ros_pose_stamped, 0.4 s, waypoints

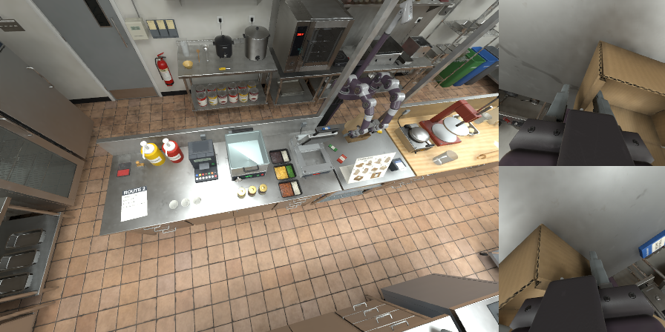R 427 -122 26, -39 -10 -91, -36 -90 25, 31. L 420 122 55, -39 1 -92, 15 -99 -7, 47. Base. Camera 1306 -1551 1540, -41 14 -90, 21 98 6
right_pose: {position: {x: 0.4271, y: -0.1221, z: 0.0257}, orientation: {x: 0.957, y: -0.204, z: -0.186, w: 0.093}}
right_gripper: {position: 0.0307}
left_pose: {position: {x: 0.4196, y: 0.1224, z: 0.0546}, orientation: {x: -0.977, y: -0.080, z: 0.196, w: 0.019}}
left_gripper: {position: 0.0469}
base: {forward: 0.0000, left: 0.0000, turn_left: 0.000}

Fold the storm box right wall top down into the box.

right_pose: {position: {x: 0.4217, y: -0.1225, z: 0.0148}, orientation: {x: 0.949, y: -0.204, z: -0.212, w: 0.111}}
right_gripper: {position: 0.0260}
left_pose: {position: {x: 0.4462, y: 0.1268, z: 0.1073}, orientation: {x: -0.992, y: -0.028, z: 0.120, w: -0.004}}
left_gripper: {position: 0.0424}
base: {forward: 0.0000, left: 0.0001, turn_left: 0.000}
